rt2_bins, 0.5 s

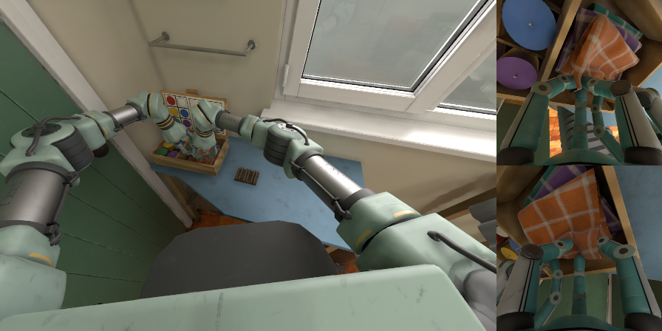R 611 140 74, 17 23 -96, -97 -16 -21, 22, tips 0 -19 147, 16 9 146, -17 10 147. L 633 203 77, 0 -27 -96, 65 -73 21, 3, tips 0 10 145, 8 -4 145, -9 -2 145. Base. Head -6 52. Camera 103 -5 618, 61 -6 -79, -10 -100 0

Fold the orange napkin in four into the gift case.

0 128 127 128 128 128 128 204 128 126 128 131 129 128 126 130 128 128 128 128 128 128 128 255 128 128 128 128 128 128 128 128 128 128 128 128 128 128
